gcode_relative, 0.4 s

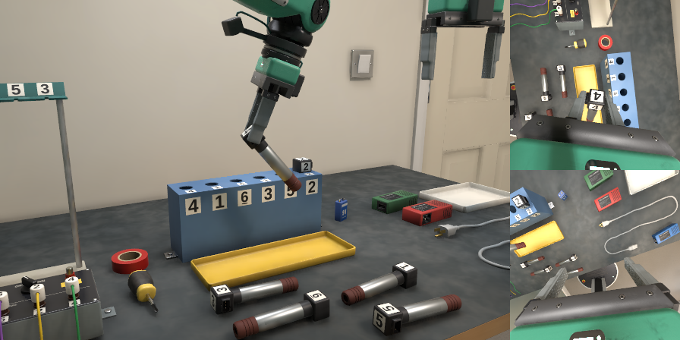R 578 -72 328, 0 0 -100, 0 -100 0, 110. L 624 276 236, 8 34 -94, 99 -10 5, 34. Camera -44 450 344, 94 -25 -24, -26 -97 -1

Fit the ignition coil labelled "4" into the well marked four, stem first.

T2 G91 G1 X28.1 Y40.7 Z26.5 A15.3 B-1.0 C-2.1 S0.0
